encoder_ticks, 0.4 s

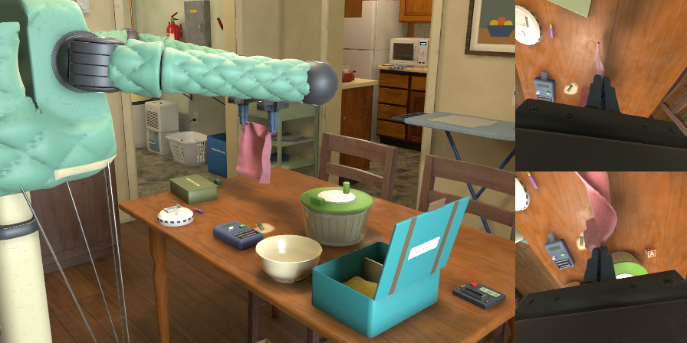R joints 83 36 -88 101 -97 88 -21, 782 -85 326, 1 1 -100, 100 -5 1, 2. L joints 92 35 -100 101 90 -81 -26, 788 94 328, 0 0 -100, 100 -2 0, 3. Torso joints 820. Base. Camera -451 -1499 720, 61 74 -28, 77 -64 -1
2994,2453,1044,3202,949,3051,1805,2,3099,2450,910,3193,3068,1128,1751,3,820,0,0,2048

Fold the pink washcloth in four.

2989,2462,1038,3177,940,3041,1714,3,3085,2428,910,3177,3054,1139,1803,3,820,0,0,2048
